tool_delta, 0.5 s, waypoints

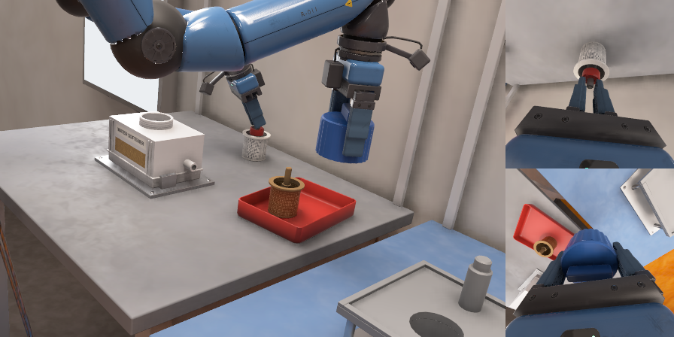R 170 242 815, 0 100 0, 14 0 -99, 83. L 54 364 1293, 44 88 15, -32 0 95, 18. Base. Camera 461, 4 35 93, 99 -12 0

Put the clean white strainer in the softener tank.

R500500500500500500487 L494500488500500500482 B500500500
